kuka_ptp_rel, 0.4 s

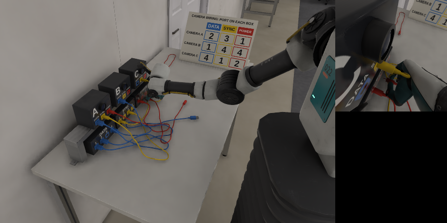R joints 31 23 49 -5 -66 109, 549 -536 19, 43 13 -89, -28 -92 -27, 1, tips 17 34 107, 19 56 109, 7 44 66, -10 42 59, -21 40 54. Torso joints 452. Base. Camera 356 435 722, 8 -78 -62, -99 -11 1

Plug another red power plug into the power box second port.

PTP_REL {A1 2.59, A2 -0.33, A3 -4.08, A4 -0.76, A5 1.76, A6 -0.39}
GRIP(0.0)
